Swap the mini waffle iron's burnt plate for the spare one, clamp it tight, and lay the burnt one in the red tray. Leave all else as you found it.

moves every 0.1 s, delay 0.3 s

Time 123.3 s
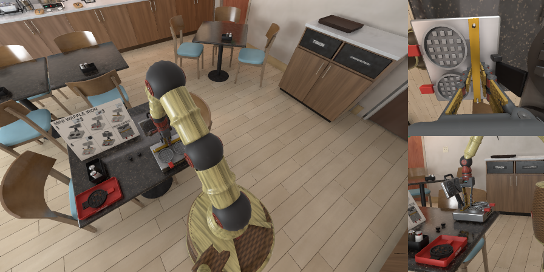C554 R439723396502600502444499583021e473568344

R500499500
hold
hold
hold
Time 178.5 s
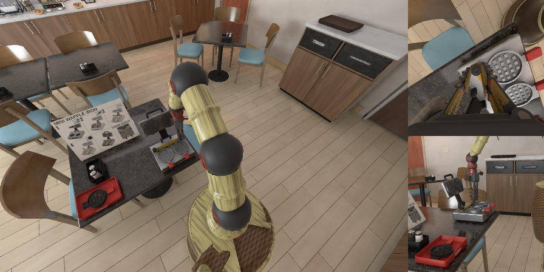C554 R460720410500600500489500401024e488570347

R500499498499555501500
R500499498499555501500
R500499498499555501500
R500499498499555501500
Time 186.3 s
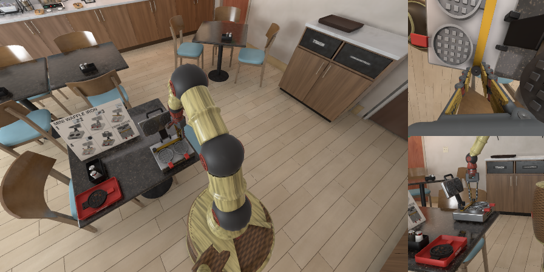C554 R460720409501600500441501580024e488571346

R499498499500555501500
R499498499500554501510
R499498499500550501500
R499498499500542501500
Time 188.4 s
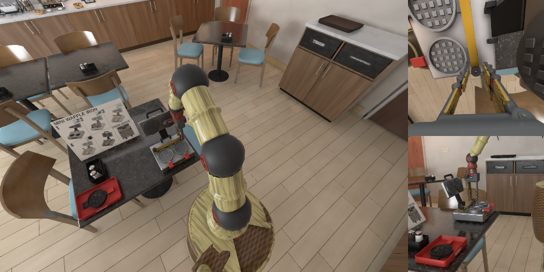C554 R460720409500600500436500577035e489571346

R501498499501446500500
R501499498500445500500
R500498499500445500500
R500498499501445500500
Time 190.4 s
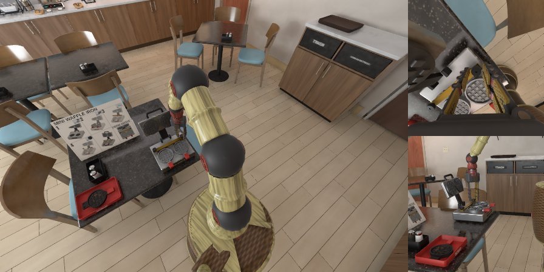C554 R460720409501600500600499506033e488572346

R500498499500535500500
R500498499500547500500
R500498499500553500500
R500498499500554500500
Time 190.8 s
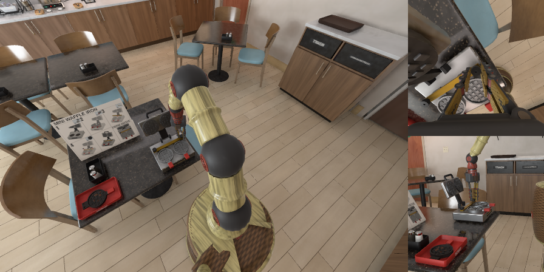C554 R460720409500600500599500486025e489571346

R500498498499554501500
R500498498499555501500
R500498498500555500500
R500498498500555500500
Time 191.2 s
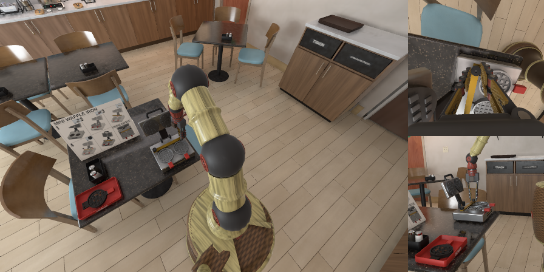C554 R460720409500600500558500419024e489572346

R500498498499555501500
R500498498499555501500
R500498498499555501500
R500498498499555500500
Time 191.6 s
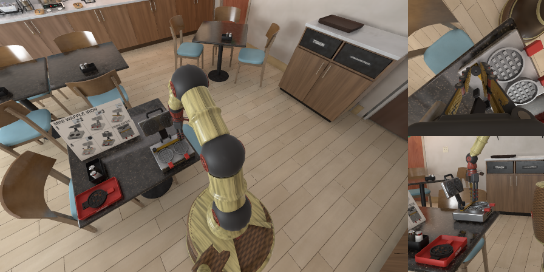C554 R460720409500600500479500402024e489571346

R500498498499555501500
R500498498499555501500
R500498498499554501500
R500498498499554501500
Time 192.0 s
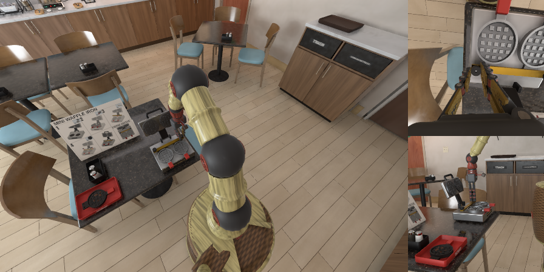C554 R460720409500600500413501450024e489571346

R500498498499555501500
R499498498500555501500
R499498498500555501500
R499498498500555501500
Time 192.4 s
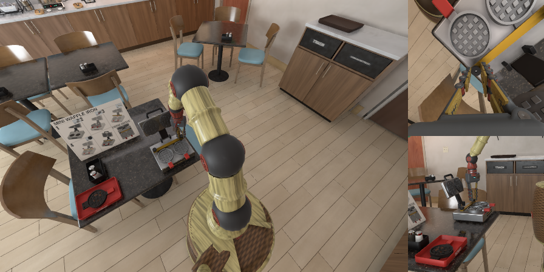C554 R460720409501600500405501530024e488572346

R499498498500555501500
R499498498500555501500
R499498498500555501500
R499498498500555501500
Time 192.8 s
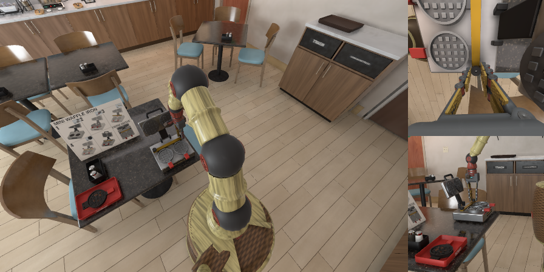C554 R460721409501600500459501591024e488572346

R499498498500554501510
R500498499500550501500
R500498499500542501500
R500498499500525501500
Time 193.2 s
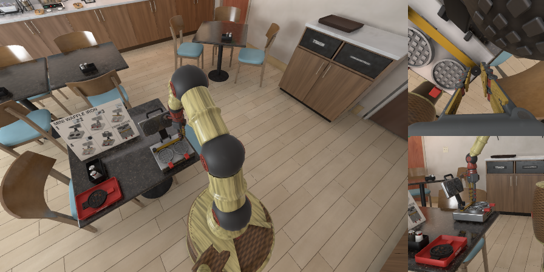C554 R460721409501600500539500592024e488572346

hold
hold
hold
hold
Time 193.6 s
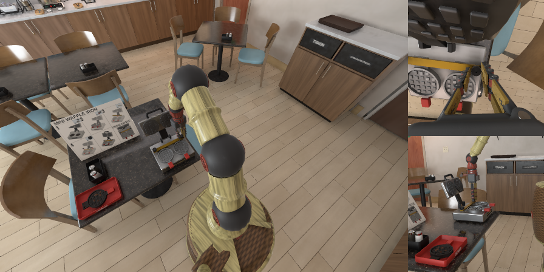C554 R460720409500600500572500569031e489572346

hold
R500498498501483500500
R500498498501464500500
R500498499501453500500
R500499499500448500500
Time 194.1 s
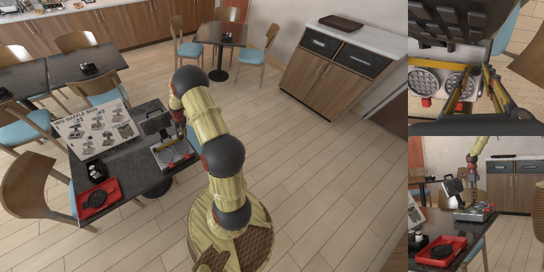C554 R460720409500600500565500576034e489572346

R500499499500447499500
R500498499501446499500
R500498499501446500500
R500498498500446500500
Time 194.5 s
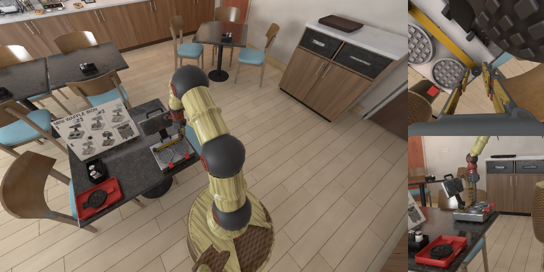C554 R460721409500600500495500600034e488572346

R501498499500446500500
R500498499500446500500
R500498499501446500500
R500498499501446500500
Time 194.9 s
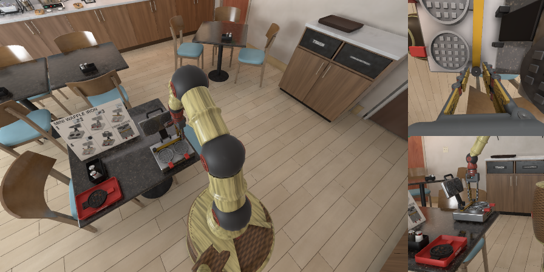C554 R459721409500600500430500571034e489572346

R501498499501446500500
R501499499500446500500
R500499499500446499500
R500498499501447499500
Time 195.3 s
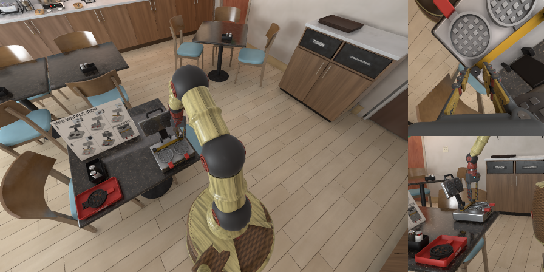C554 R460720409500600500401500487034e489572346

R500497499501447500500
R500498499501446500500
R500498499501446500500
R500498499500446500500
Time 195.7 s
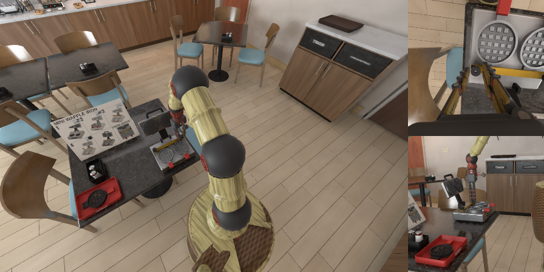C554 R460720409500600500442500419034e489572346

R500498499500446500500
R500499499501446500500
R500498499501446500500
R500498499501447500482
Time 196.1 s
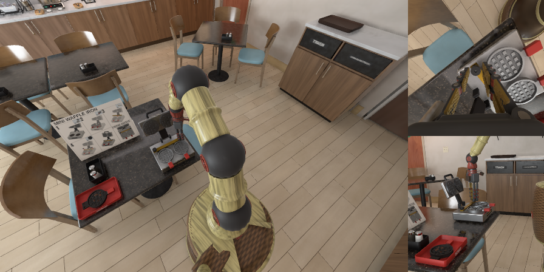C554 R459720409500600499520499402034e489572346

R500498499501451500500
R501498498501459499500
R500498499500476500500
R500499499500495500500
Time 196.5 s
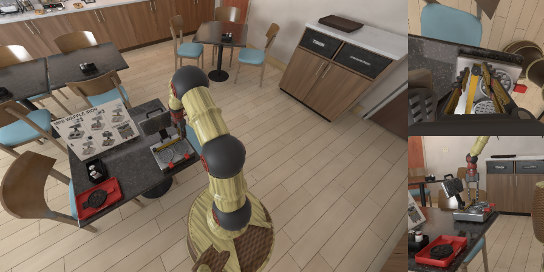C554 R459720410500600500584500446034e489572346

R500499499500516500500
R500499499500533500500
R500499499500544500500
R500499499500550500500
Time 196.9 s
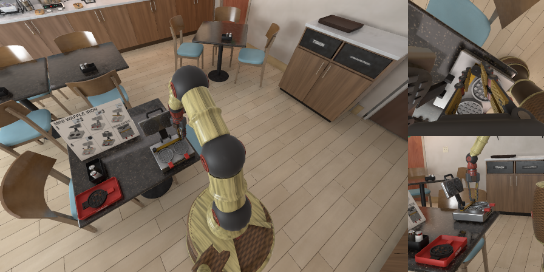C554 R459720410500600500589500455025e489572346

R500499499500552500500
R500499499500552501500
R500499498499552501500
R500499498499552501500
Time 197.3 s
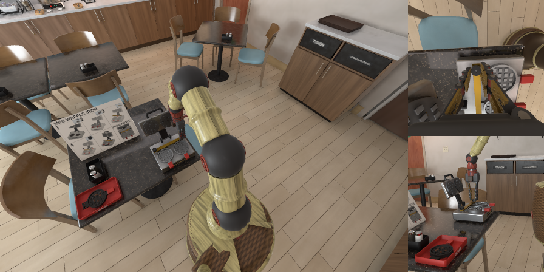C554 R459720410501600500537500407024e488572346

R500499498499552500500
R500499498499552500500
R500499498499552501500
R500499498499552501500
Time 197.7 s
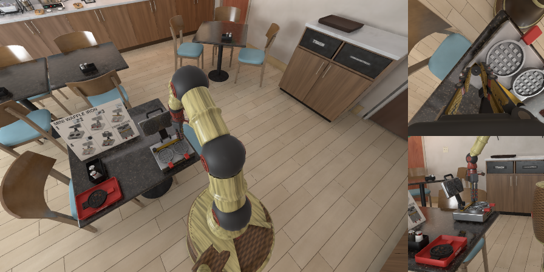C554 R459720410500600500460500408024e488572346

R500499498499552501500
R500499497499552501500
R500499497499552501500
R499499497499552501500
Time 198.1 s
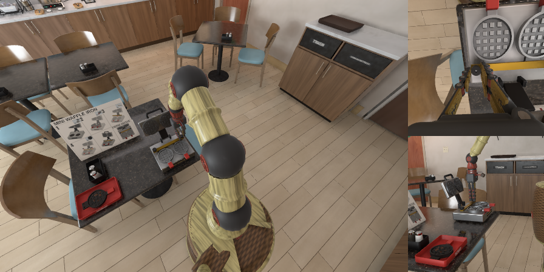C554 R460720410501600500407501464024e488572346

R499499497500552501500
R499499498500552501500
R499499498500552502500
R499499498500553502500
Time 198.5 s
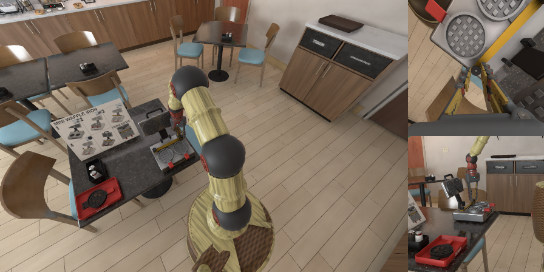C554 R460721409501600500409501541024e488572346

R499499498500553501500
R499499499499553501500
R499499499499553501500
R499498499500552501510
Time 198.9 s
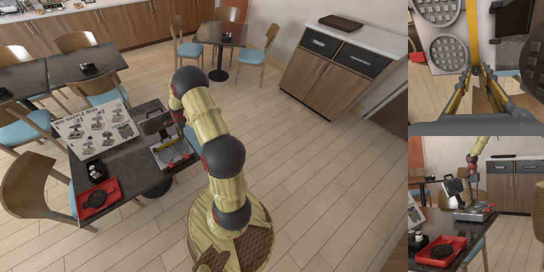C554 R459721409500600500464500593024e488572346

R500498499500548500500
R500498498500541500500
R500498498500525500500
R500498498500510500500
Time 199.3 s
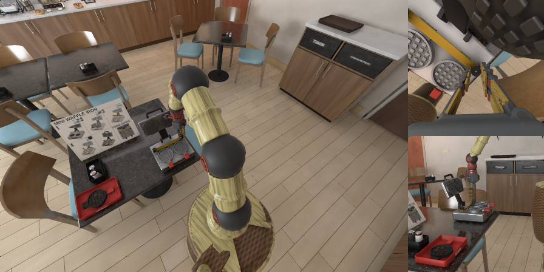C554 R459721410500600500538500592025e489572346

R500498499
hold
hold
hold
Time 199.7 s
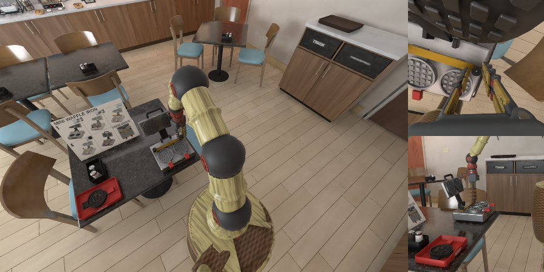C554 R459721409500600500558500581035e489572346

R501495499
R500491499
R500483499500498500500
R498476497500495500505
R493477494500485500500
R488483490500473500500
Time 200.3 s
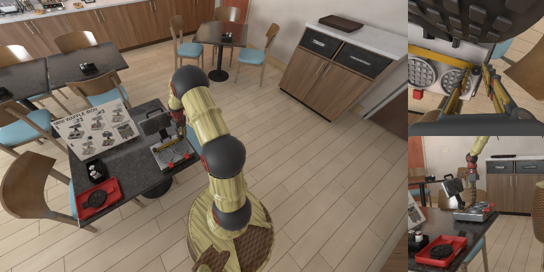C554 R459718409500600500558500582035e489570345

R483491487500463500500
R480495486500456500500
R479498484500453500500
R480498484500453500500
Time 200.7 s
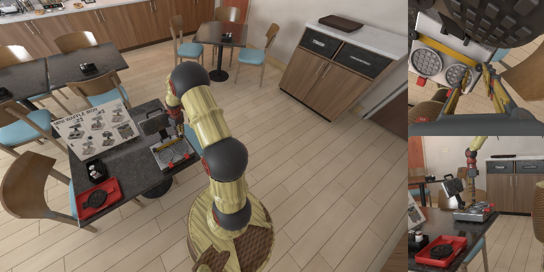C554 R455710407500600500531500595036e488566340

R480497484500453500500
R480497484500453500500
R480497485500455500500
R480498485500455500500
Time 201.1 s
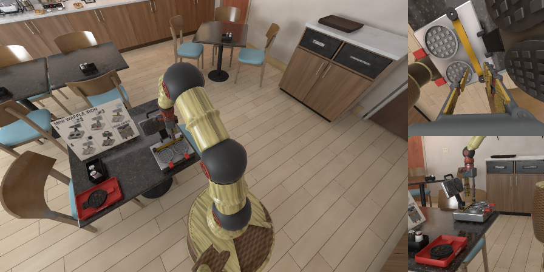C554 R447710401500600500461500592040e484565337

R480497485500454501500
R480497485500454501500
R480497485500454500500
R480498485500453500500
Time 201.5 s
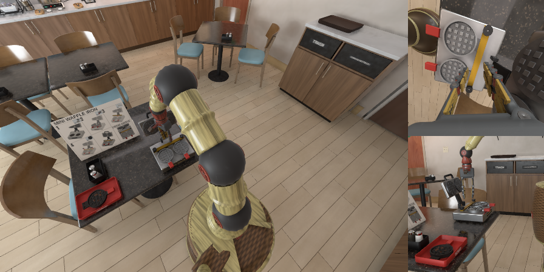C554 R437709394501600500411501545040e480565333

R480498485500453501500
R481497485500454501500
R481498486500456500500
R482500487500461500500
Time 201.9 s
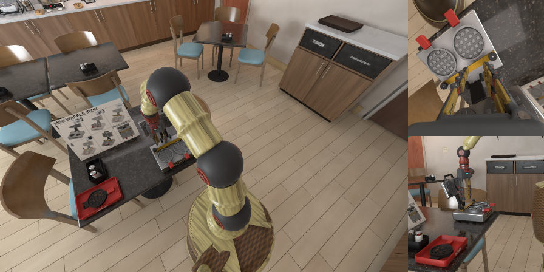C554 R428709388500600500403500476040e475565330

R486505490500473500500
R491508494500485501500
R496507497500494501500
R499503499
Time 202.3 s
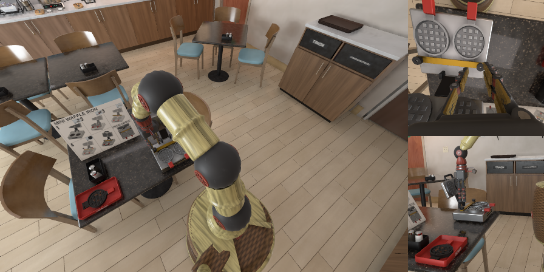C554 R421709383501600500431500427040e472565329

hold
hold
hold
hold
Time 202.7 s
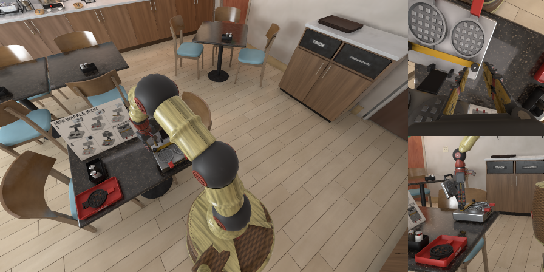C554 R418712381500600500442500418040e470568329

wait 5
R502499500
R502499501
hold
hold
hold
R501499500
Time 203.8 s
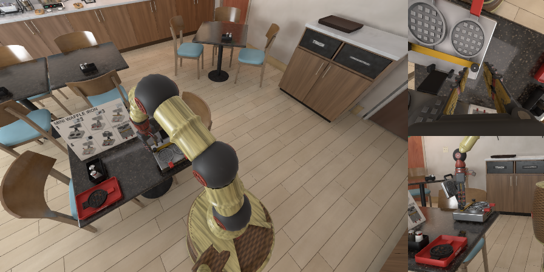C554 R418712382500600500442500419040e470568329

R501501501
R501505503
R501510504
R501514503
R501514501500501500477
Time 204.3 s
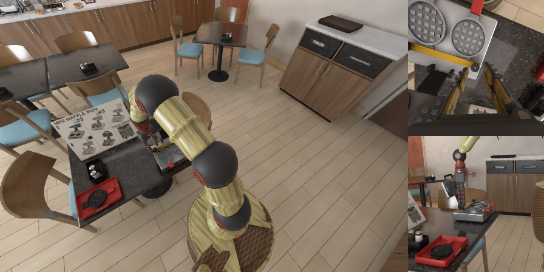C554 R418713382500600500442500419040e469568329

R502509500
R501503500
R501499500
R501499500500502500500
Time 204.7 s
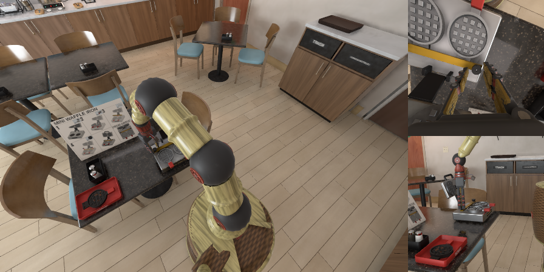C554 R418720383500600499441500419040e467573332

R501499500500517500500
R502499501500534500500
R501498501500545500500
R501498501500551500500
